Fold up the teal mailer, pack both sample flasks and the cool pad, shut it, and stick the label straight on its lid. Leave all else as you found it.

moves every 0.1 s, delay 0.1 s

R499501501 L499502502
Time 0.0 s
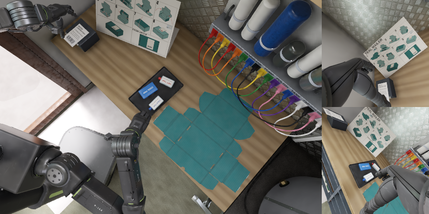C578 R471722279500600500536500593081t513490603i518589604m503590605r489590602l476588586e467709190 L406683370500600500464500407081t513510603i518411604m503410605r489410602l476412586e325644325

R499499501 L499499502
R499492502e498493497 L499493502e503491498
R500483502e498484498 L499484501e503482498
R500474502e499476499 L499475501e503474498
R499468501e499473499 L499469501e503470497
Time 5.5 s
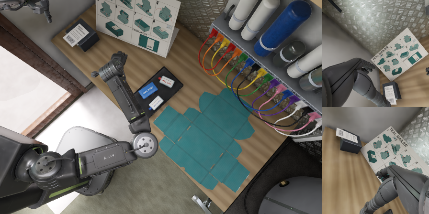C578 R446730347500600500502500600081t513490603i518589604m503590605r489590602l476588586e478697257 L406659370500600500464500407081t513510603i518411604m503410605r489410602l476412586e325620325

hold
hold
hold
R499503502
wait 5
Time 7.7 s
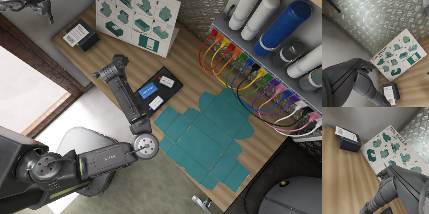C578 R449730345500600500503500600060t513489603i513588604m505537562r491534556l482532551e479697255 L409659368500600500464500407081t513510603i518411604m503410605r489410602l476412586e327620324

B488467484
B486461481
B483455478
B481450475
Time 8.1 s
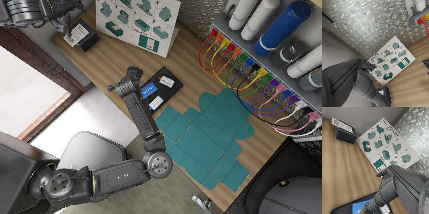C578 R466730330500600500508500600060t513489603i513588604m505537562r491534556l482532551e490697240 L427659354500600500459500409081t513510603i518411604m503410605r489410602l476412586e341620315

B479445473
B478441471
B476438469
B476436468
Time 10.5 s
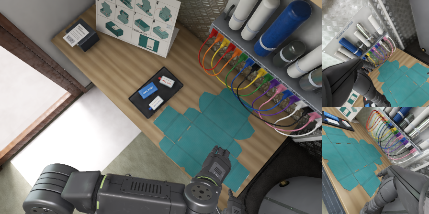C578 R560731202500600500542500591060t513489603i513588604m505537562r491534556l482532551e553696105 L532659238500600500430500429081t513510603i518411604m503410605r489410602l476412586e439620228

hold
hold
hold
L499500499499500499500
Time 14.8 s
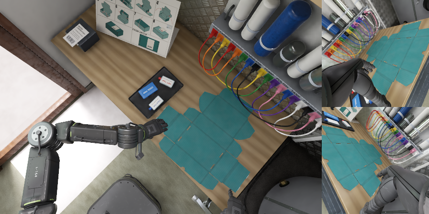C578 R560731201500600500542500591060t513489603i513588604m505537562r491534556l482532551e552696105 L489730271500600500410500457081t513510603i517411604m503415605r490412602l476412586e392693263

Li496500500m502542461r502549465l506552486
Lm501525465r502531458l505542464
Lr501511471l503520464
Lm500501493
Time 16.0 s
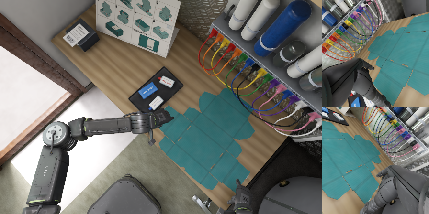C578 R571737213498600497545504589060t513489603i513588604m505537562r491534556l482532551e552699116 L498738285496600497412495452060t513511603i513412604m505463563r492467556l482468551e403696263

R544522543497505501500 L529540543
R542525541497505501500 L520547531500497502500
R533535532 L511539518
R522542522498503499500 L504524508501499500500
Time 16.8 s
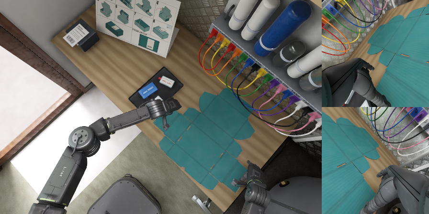C578 R589754230496600492551509586060t513489603i513588604m505537562r491534556l482532551e544701147 L508754300493600495415491448060t513511603i513412604m505463563r492466555l482467550e423702259

hold
hold
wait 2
R499498498
R498497497
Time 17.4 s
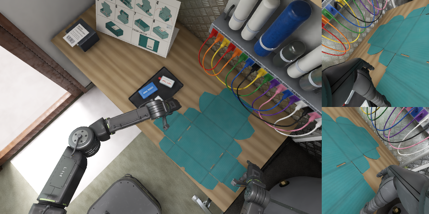C578 R590754230496600492551509586060t513489603i513588604m505537562r491534556l482532551e544701148 L508754300493600496415491448060t513511603i513412604m505463563r492466555l482467550e423702259

R498497497
hold
hold
hold
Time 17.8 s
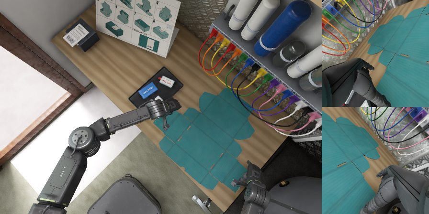C578 R589754229496600492551509586060t513489603i513588604m505537562r491534556l482532551e545701147 L508754300493600496415491448060t513511603i513412604m505463563r492466555l482467550e423702259

R498513499 L498513500500499500500
R497525499500499500500 L497525500
R496530499 L497530500e507510494
R497526499 L498526500e507508495
R498519499 L499519499
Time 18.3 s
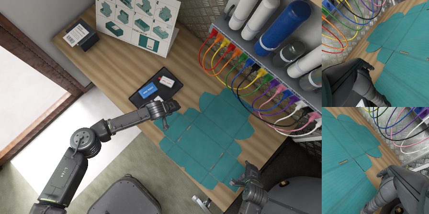C578 R589759230496600492550509586060t513489603i513588604m505537562r491534556l482532551e543704148 L508760300493600495415491448060t513511603i513412604m505463563r492466555l482467550e424704258

R498513499 L499513498
R498507499 L499508498
hold
hold
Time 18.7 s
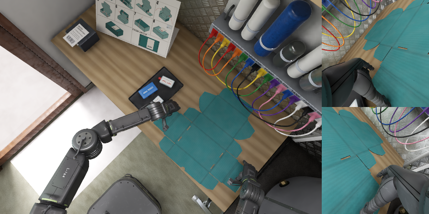C578 R589764230496600492550509586060t513489603i512588604m505537562r491534556l482532551e542705149 L508764300493600496415492447061t513511603i512412604m505463563r492466555l482467550e425705257

Ri501501500 Li501499500
R500502499
Li502499500
L499503499
R497499496 L497501497
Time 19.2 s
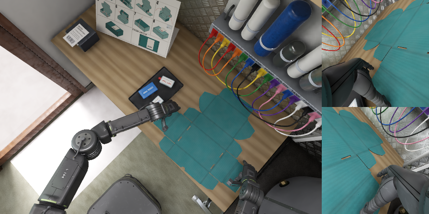C578 R589764229497600493550508586061t513489603i512589604m505537562r491534556l482532551e541706150 L507765300494600496415493447061t513511603i512411604m505463563r492466555l482467550e425706257

R493497491i501500500e508500484 L493499492
R484497481e514504466 L485498483
R475497471500500501500e517506452 L478498474
R469498465i501499501 L473498470i502503501
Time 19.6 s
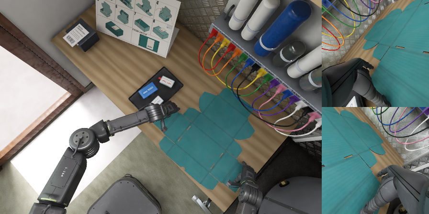C578 R587764227497600492550508586061t513489603i513590603m505537562r491534556l482532551e543706145 L506765298494600496415492447062t513511603i513408603m505463563r492466555l482467550e422706258

R468498464 L473499470i501504502
R469499465 L475499472
R470500467i499499500 L477500474i500503501
R471500468 L477500474
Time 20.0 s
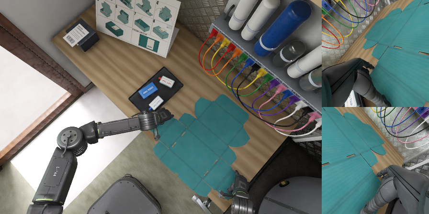C578 R577764217496600493550508586061t513489603i514588604m505537562r491534556l482532551e548708129 L498764289493600496415492447061t513511603i514410604m505463563r492466555l482467550e410706259

R471499468 L477500474i499502501
R471499468i500503499 L477500474
R472499469 L478500475
R476500474 L481500479
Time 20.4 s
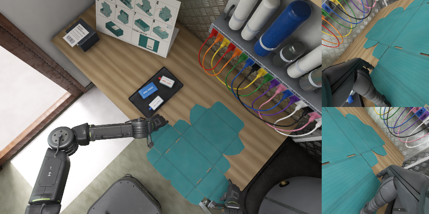C578 R568764207496600493550508586060t513489603i513588604m505537562r491534556l482532551e548709117 L491764281493600496415492447061t513511603i513410604m505463563r492466555l482467550e401707260

R483499481 L486500485i500503501
R492497491 L494498493
R500493500i500499500 L501494501
R505482505 L506482505e507489505
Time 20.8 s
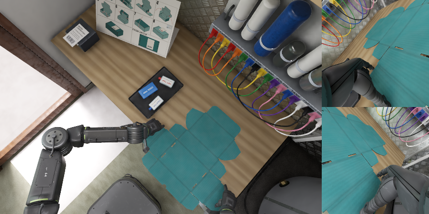C578 R564763202496600493550508586061t513489603i513590604m505537562r491534556l482532551e548709110 L487764277493600496415492447061t513511603i513412604m505463563r492466555l482467550e396707259

R507471507 L507471507i500501500e507486506
R505473505 L505472505i500498499
hold
hold
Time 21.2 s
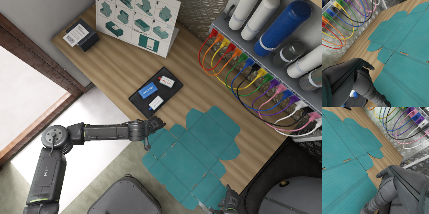C578 R565757203496600492550509586059t513489603i513585605m505537562r491534556l482532551e549707111 L489757279493600495415491447060t513511603i513412604m505463563r492466555l482467550e397703261

hold
hold
R499499500
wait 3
R500499500
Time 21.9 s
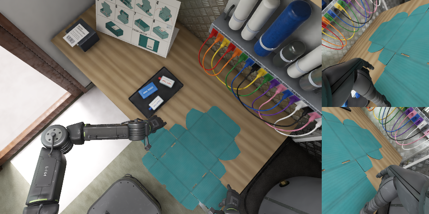C578 R566755204496600492550509586059t513489603i513585605m505537562r491534556l482532551e550706111 L489756279493600495415491447061t513511603i513411604m505463563r492466555l482467550e398703261

hold
hold
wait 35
R483498508501496499500 L504498500501506495500t500498501i500505502
R467496517502493499500 L509497501501511490500t500493501i500512496
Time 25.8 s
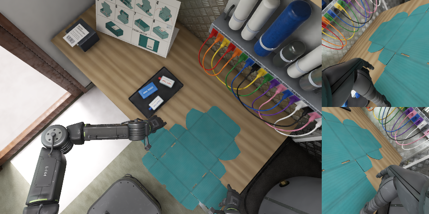C578 R566755204496600492550509586059t513489603i513585605m505537562r491534556l482532551e550706112 L489756279493600495415492448061t513511603i513411604m505463563r492466555l482467550e398703261

R453495524503490499500e498505518 L513496502502516485500t500490499i500516490
R448494527503489499500 L515495503502518483500t500488494i500513487
R446494528503488499500 L515495503502519483500
R446493528503487499500 L515495503502519483500i500503496
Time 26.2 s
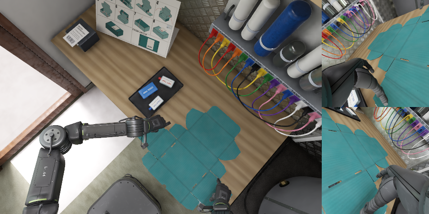C578 R553754211498600495542506591059t513489603i513585605m505537562r491534556l482532551e549708116 L494755280506600497408505462038t512497603i513430594m505463563r492466555l482467550e396703260

R447494528503487499500 L516495503502519482500t501501491
R447496527503488499500 L516495503502519482500t499498488
R451501525503489499500 L516495504502518482500t500498493
R457509522503490499500 L516495504502518482500t500497495
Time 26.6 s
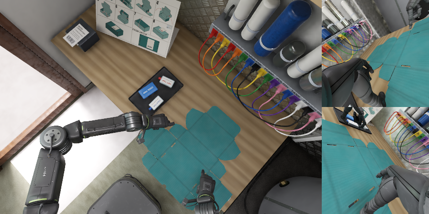C578 R537753220499600497529503596059t513489603i513585605m505537562r491534556l482532551e547710124 L499754281523597495404522482033t513493595i513432591m505463563r492466555l482467550e396704260

R469521516 L516495504502518482500t500496497
R480531510502495500500 L516496504503518482500t500495499i501505499m500500499l500500499
R489533504 L517496503503519482500t500499499i500501500m501500500l500500499
R495529500 L517497503503519482500t500500499i500499500m501500500l500499500
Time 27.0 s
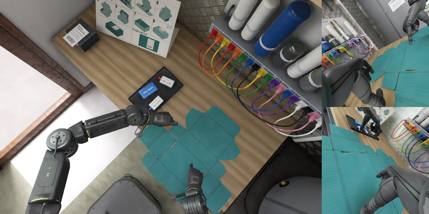C578 R527759226500600499522501598059t513489603i513585605m505537562r491534556l482532551e544715130 L505753282539592491408539501027t513489591i513434591m505463562r492466555l482467550e399710258

R497518498504499496500e496508496 L517498503502519482500m500500501l500500501
R498508498508500492500 L516503503502519482500m499500500
R498502497511500490500 L514517502502516485500
R498501496512500489500i500505498 L512530500502513488500
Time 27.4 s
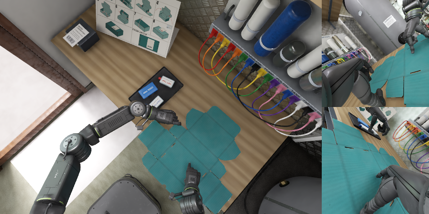C578 R526764226505600504521495598060t512489603i513585605m505537562r491534556l482532551e542718129 L510753284553583483419555519029t513489590i513432591m505463563r492466555l482467550e410717254

R498501497509500492500 L513530493501508492500
R499501498506500495500i500506498 L515520487
Ri500506498 L517509483
Rt501501501i500506498 L517502483501500500500
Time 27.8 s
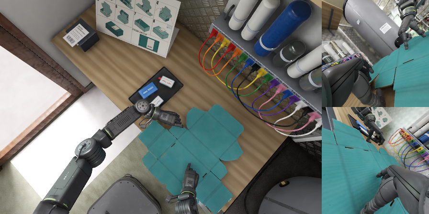C578 R526764226513598513520485597061t512489603i513588604m505537562r491534556l482532551e541721126 L515760282558578478426562527029t513489590i513432591m505463562r492466555l482467551e424719249

L511496486505500498500
Rt501502501 L505491491509499495500e487506500
Ri501500500 L500488494512499492500e480507501
L498486496512499492500
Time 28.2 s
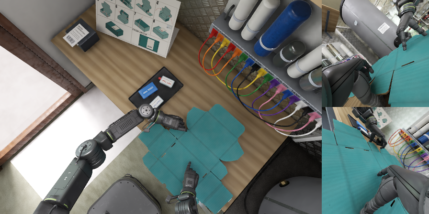C578 R526764226513598513520484597063t512489603i513592603m505537562r491534556l482532551e541721126 L519760278560578483428563530029t513489590i513432591m505463562r492466555l482467551e423721248

R501501499498500502500i501499501 L500486495508500497500
R501502499496500503500t501502501 L503485495503500503500
R501502500495500505500 L507485493499500508500
R501502500494500506500i500498501 L511486491497499511500
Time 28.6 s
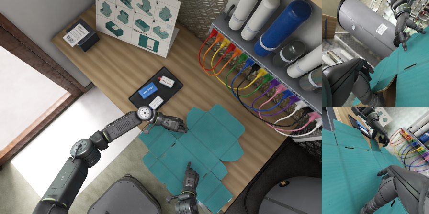C578 R526764226511599512520486597062t513489603i513592603m505537562r491534556l482532551e541720126 L519755277562577489429562535029t513489590i513432591m505463562r492466555l482467551e418722249

R501502500493500506500i500497502 L515489488497499514500
R502502500493500506500i501496502 L519492486497499516500
R502503500493500506500i501496502 L522497484498499518500
R502503500493501506500i501495502 L524501483498499518500
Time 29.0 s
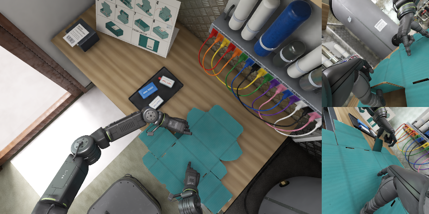C578 R526764226505600505520494598062t513489603i512592603m505537562r491534556l482532551e542719128 L523753274551585487421552532029t513489590i513432591m505463562r492466555l482467551e420717252

R501502499495501505500 L525505481500500517500
R500502499t501502501i501495502 L524507480502500514500
L522509480503500510500t501500500
Rt501503501i500496501 L519511481
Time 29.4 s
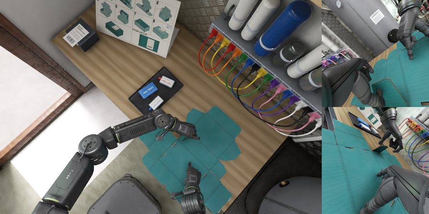C578 R527765226501600500521500598062t513489603i513589604m505537562r491534556l482532551e542718130 L530755268535593487413538532029t513489590i513432591m505463562r492466555l482467551e429712252

L515512484
L511514487
L509515490
L507515492
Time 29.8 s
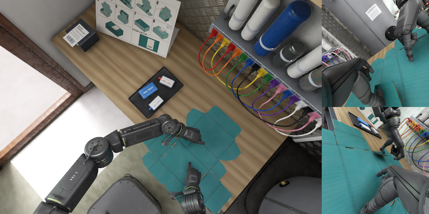C578 R527765226500600500521500598061t513489603i513589604m505537562r491534556l482532551e542718130 L535759264532594489412534532029t513489591i513432591m505463562r492466555l482467551e434712250

L504511494
hold
Rt501503501 Lt500499500
hold
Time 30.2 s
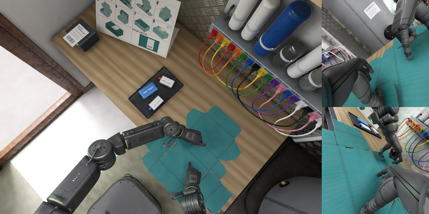C578 R527765226500600500521500598061t513489603i513589603m505537562r491534556l482532551e542718130 L537762262532594489412534532029t513489590i513432591m505463562r492466555l482467551e437714247

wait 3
Lt500501500
Ri500495501 Lt499501500
Ri500494501
R500498498500499500500t501505501i500490502 L499496500t499504502i499496503
R503487498501498500500t500509501i500485494 L496485503t501511508i499491509
R507477499503497500500t500512497i500482488 L491473507t500516512i500487513e488487514
